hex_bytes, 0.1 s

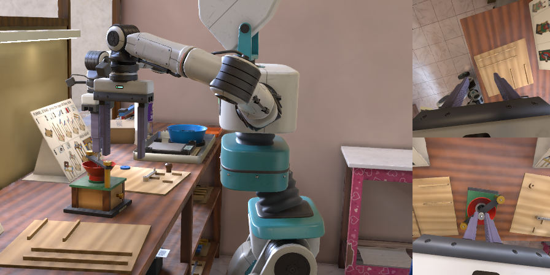R -313 380 1752, 0 100 0, 26 0 97, 19. L -183 299 1344, 0 100 0, -97 0 25, 75. Base. Camera 573, 1 19 98, 100 -3 0

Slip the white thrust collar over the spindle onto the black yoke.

7FE7FE81C800800800EFA8008008008008008006AA800800800
